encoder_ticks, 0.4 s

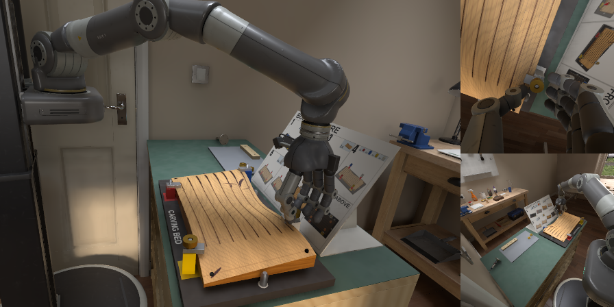R joints 57 68 9 45 -32 80 -80, 507 -604 101, 0 0 -100, 99 12 0, 35, tips 0 -30 176, 30 28 178, 0 28 178, -30 27 178. Torso joints 855. Base. Camera 71 -995 407, 49 81 -32, 87 -49 9
2696,2820,2151,2559,1687,2958,1141,35,0,-30,176,30,28,178,0,28,178,-30,27,178,855,0,0,2048

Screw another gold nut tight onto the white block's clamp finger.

2709,2825,2193,2552,1642,2968,973,34,0,-30,176,30,28,178,0,28,178,-30,28,178,854,0,0,2048
